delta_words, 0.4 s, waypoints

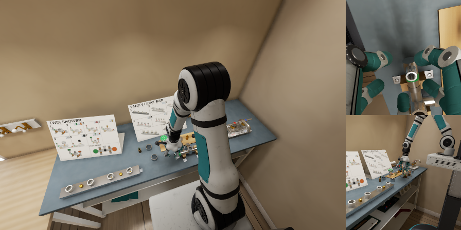R 4 798 428, -1 100 0, 74 1 67, 56, tips 0 -36 147, 34 -11 146, 21 29 147, -21 29 147, -34 -11 146. Base. Camera 910, 0 72 69, 100 0 0

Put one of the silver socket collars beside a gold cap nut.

R right 137 away 49 cw 1 tipright 1 open 1t500500500i500500500m500500500r500500500l500500500
